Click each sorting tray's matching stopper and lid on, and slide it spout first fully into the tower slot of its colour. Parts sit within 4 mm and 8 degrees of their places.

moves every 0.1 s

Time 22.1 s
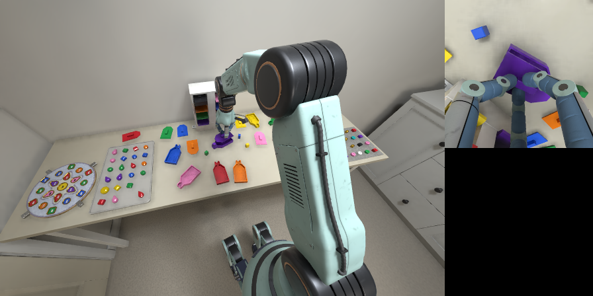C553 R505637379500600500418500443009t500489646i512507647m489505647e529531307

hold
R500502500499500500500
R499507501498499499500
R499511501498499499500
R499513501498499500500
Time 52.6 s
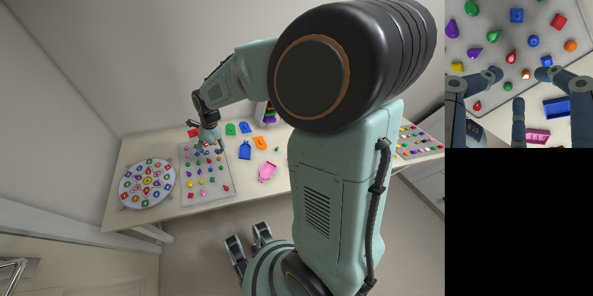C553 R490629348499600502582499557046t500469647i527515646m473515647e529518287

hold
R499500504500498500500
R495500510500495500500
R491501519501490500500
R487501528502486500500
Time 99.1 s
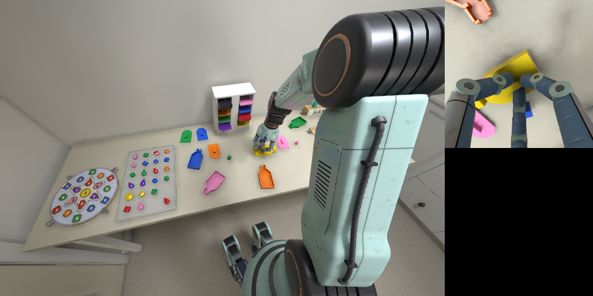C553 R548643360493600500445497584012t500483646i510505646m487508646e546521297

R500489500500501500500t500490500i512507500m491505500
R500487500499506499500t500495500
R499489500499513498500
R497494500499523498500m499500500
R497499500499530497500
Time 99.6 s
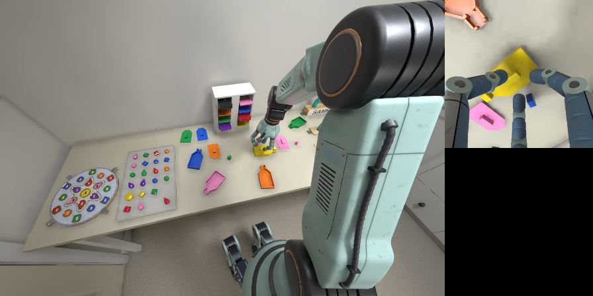C553 R547638360495600500464498593033t500475646i521512646m479513646e545519294

R497501500499534496500
R496501500500537496500
R497501499501537496500
R497501499501537496500
R497501500501537496500
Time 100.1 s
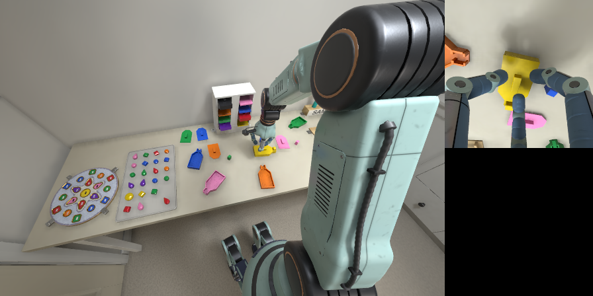C553 R546638360503600501529498596033t500475646i522512646m479512646e543519294

R496501500502537496500
R496501499503537496500
R497501499503538496500
R497501500504537497500
R496501500505536497500
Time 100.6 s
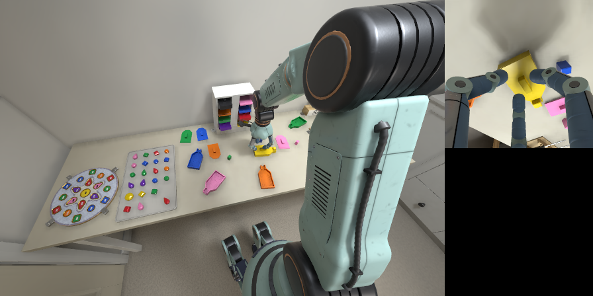C553 R545639360511599501583490554033t500475646i522512646m479512646e541520294

R497501499505535496500
R497501499504531497500
R498500500503523498500
R499500500502515499500
R499500500501507499500
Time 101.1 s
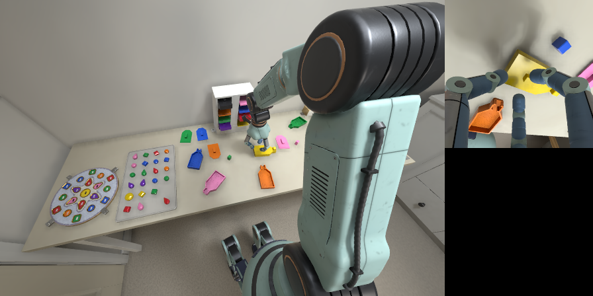C553 R543639360517599501598483507033t500475646i522512646m479512646e540520295

hold
R500500500
hold
Ri506504500m494504500
Ri507504501m493504501
Ri507504501m493504501
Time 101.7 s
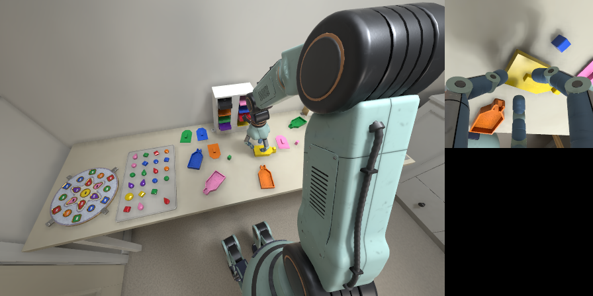C553 R543639360517598501598483505039t500475646i525514647m475515646e540520295

Ri507504501m492504501
Ri507504500m493504500
Ri507504500m493504500
Ri507504500m493504500
Ri507504500m493504500
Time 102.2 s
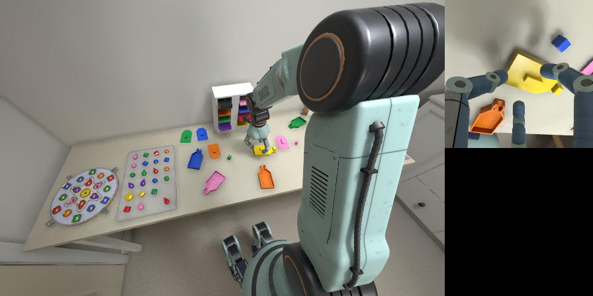C553 R543639360517598501598483506054t500475646i535520647m465520647e540520295

Ri507504499m493504499
hold
hold
hold
Ri501501500
R500501500
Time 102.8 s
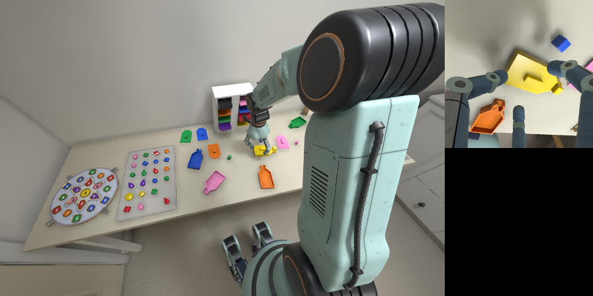C553 R543639360517598501598483506065t500475646i542524646m458524646e540520295

R500504500
R499508500
R499513500
R500517500
R501515500
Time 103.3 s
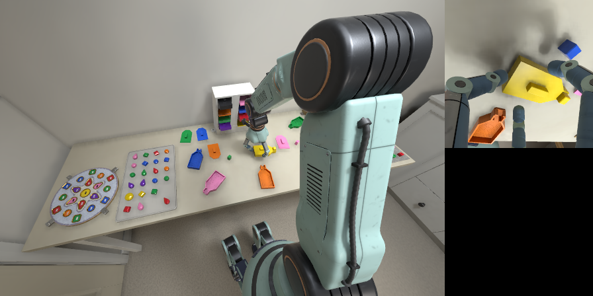C553 R543645360517598500598483506065t500475646i542524647m458524646e539522298

R501510500
R501506500501500500500
hold
hold
hold
Rt500507500i493496501m506497501
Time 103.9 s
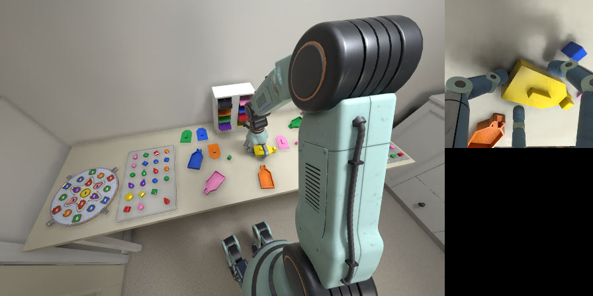C553 R544647360517598501598483505065t500475646i542524647m458524646e539523299

Ri496498502m504498502
Ri496498502m504498502
Rt500503500i496498502m504498502
Rm504498502
Ri496497502m504498502
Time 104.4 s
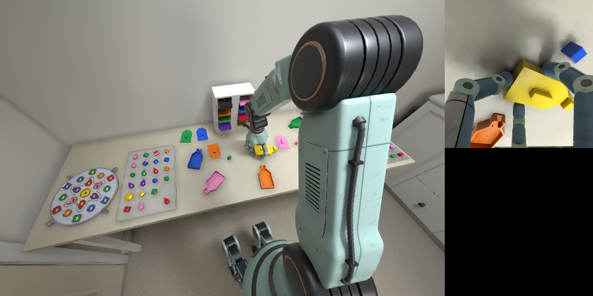C553 R544647360517598501598483505051t500483646i536521649m464521649e539523299

Ri495497501m505497501
Ri494497501m506496501
Ri493496500m507496500
Ri493496500m507496500
Rm507497499
Ri493498499
R500499500
R499494500500500499500t500501500
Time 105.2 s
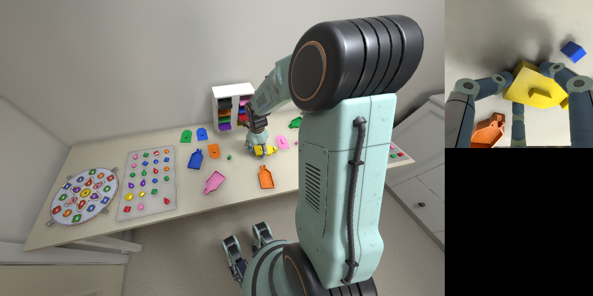C553 R544647360518598501598482505047t500482647i534518651m466518651e539523299

R499487500500500497500
R498480499500499497500
R497476499500497498500
R497479500499488500500
R496485500498477502500
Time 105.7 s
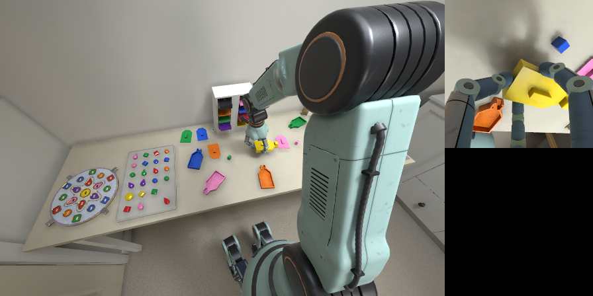C553 R542637360520598503597479513047t500482647i534518651m466518651e539519293

R496491500498468503500
R496495499498464504500
R497496499498462503500
R497496500500461502500
R496496499501461502500
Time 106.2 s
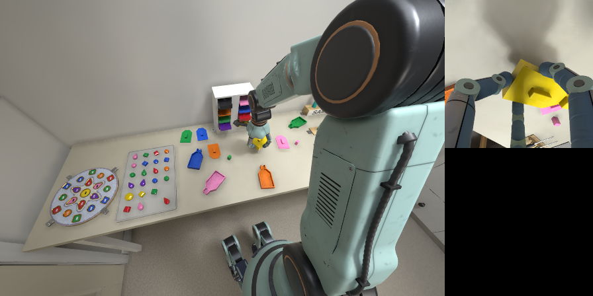C553 R540634360511599510568485572047t500482647i534518651m466518651e541516288

R496496499501462501500
R497496499502461500500
R497496500503461500500
R497496500504463500500
R497497500504466499500
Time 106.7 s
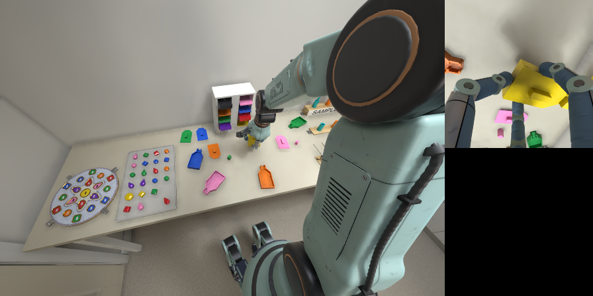C553 R538632360499598518505482598047t500482647i534518651m466518651e542514283

R497498499504475499500
R498499500503485499500
R500499500501493499500
hold
hold
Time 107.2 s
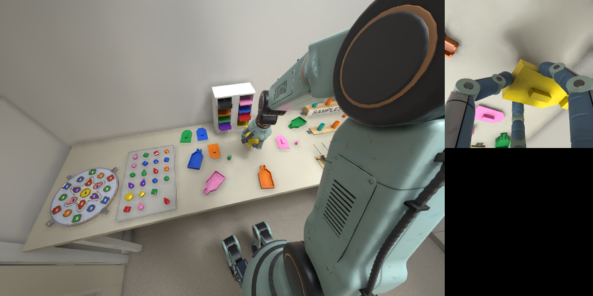C553 R537631360496598521479479595047t500482647i534518651m466518651e543513281

hold
R498500505500499501500
R497500511499499501500
R496501519
R494502525501500501500
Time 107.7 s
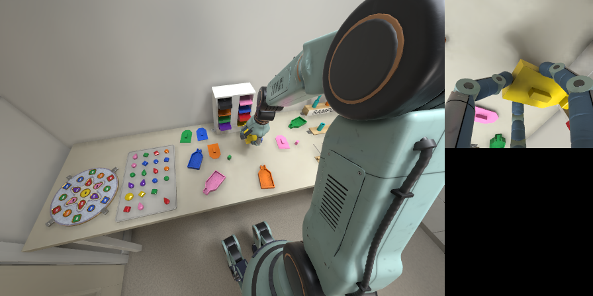C553 R535632366494598520479479595047t500482647i534518651m466518651e542515285

R493502528502500501500
R494502528503500501500
R494502527
R494501525502500500500
R494500523502500500500
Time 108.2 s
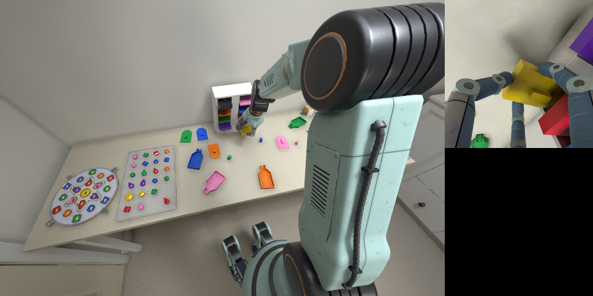C553 R532632380494597523479476595047t500482647i534518651m466518651e541520295

R495500521
R496500517
R497499513
R498500506
hold
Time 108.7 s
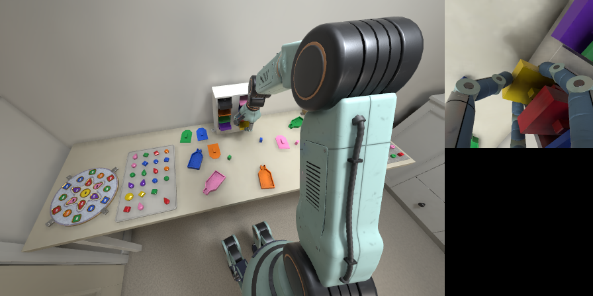C553 R530632387493597524479475595047t500482647i534518651m466518651e540524300

hold
Rt500507500i505503500m496502500
Ri508504500m493504500
Ri509505500m492505500
Ri504502500m495503500
Ri498499500m501500500
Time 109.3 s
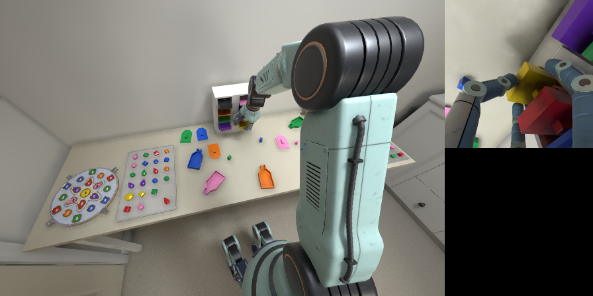C553 R530632387493597524479475595055t500489647i542523651m459522651e540524300

Ri496498500m503498500
hold
Ri498499500
Rm501499500
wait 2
Rt500511496i504503498m497504498
Rt500508497
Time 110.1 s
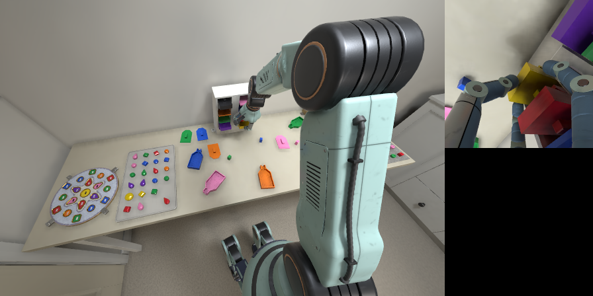C553 R530632387493597524479475595048t500494646i539522650m461522650e540524300

Rt500505498
Ri502502498m498502498
Rm499500498
Ri499500498m500500498
Ri498499498m502499498
Ri497499499m502499499
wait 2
R500500501503500501500
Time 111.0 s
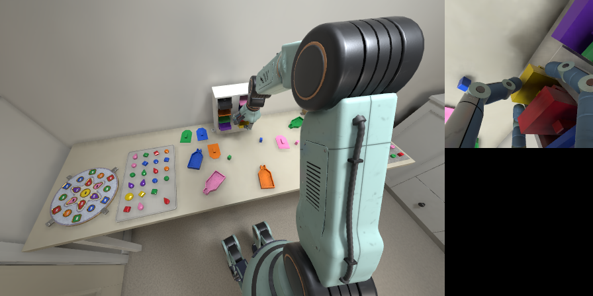C553 R530632387493597524479475595047t500496645i539523647m461523647e540524300

R500501502506500502500
R500501503507500502500
R500502502506500501500
R500501501
hold
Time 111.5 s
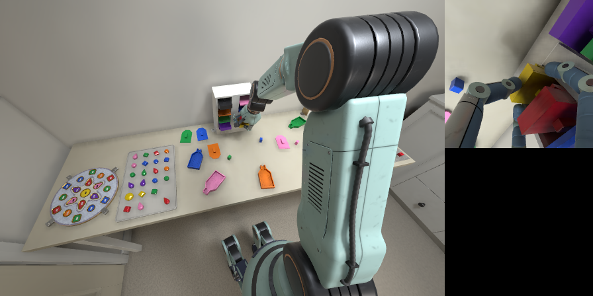C553 R530633388491594533479466592047t500495645i539523647m461523647e541522298

R501500497501500500500t500500501
R502500491
R504500483
R505500479t500500499
R504500482
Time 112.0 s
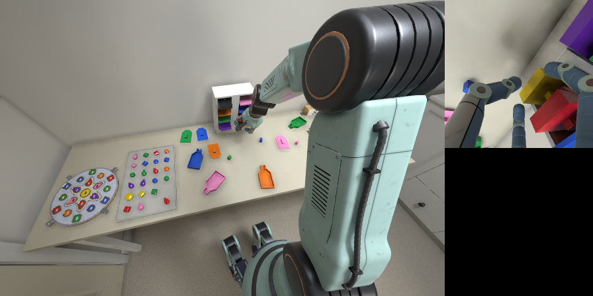C553 R532633382491594534479465591047t500495646i539523647m461523647e541519294

R503500488
R502500494
hold
hold
hold
R502501497498502500500t500475502i488493500m512493500
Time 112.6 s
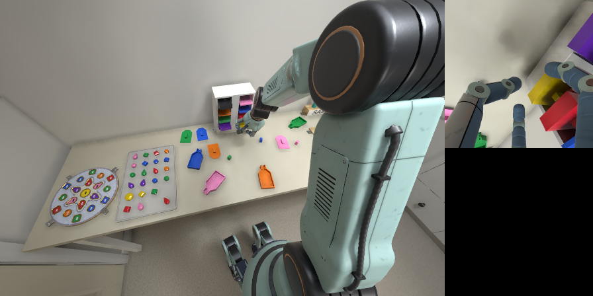C553 R532633379491594534479465591047t500495645i539523647m461523647e542518292

R506501493496504500500t500474502
R512501488492507501500
R517503484488511501500
R524505489485514500500
R529507497484516499500
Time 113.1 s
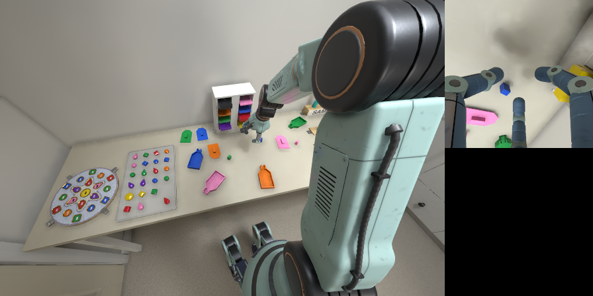C553 R540634372494598519495481598047t500469647i527516647m472516647e543519293

R528508507485515498500
R524509513488513497500
R517508512492509498500
R509506507496505499500
R504503503
